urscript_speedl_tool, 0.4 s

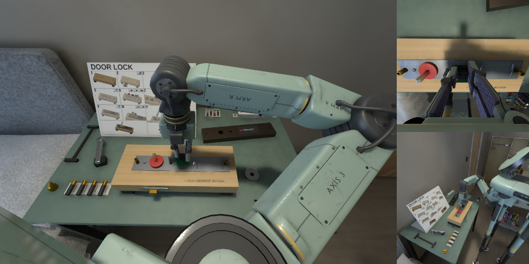R -50 404 278, 0 100 0, 100 0 -2, 21. Base. Head 22 48. Camera 536, 0 74 67, 100 0 0

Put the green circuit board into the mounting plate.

speedl(in_tool([0.000, -0.003, 0.005, 0.00, 0.00, 0.02]), a=5)
rq_move(255)
set_base([0.000, 0.000, 0.000])
set_head([0.00, 0.00])
